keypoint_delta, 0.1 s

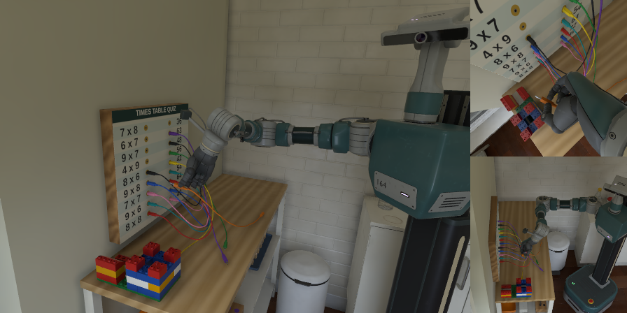R -140 291 703, -43 74 -51, -19 49 85, 0, tips 18 35 106, 19 56 108, 7 45 65, -10 42 58, -21 41 52. Base. Camera 511, 1 26 97, 100 -5 0

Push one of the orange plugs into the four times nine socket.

R484480543474484501481493507t500503499i500496498m500500500r500500500l500500500
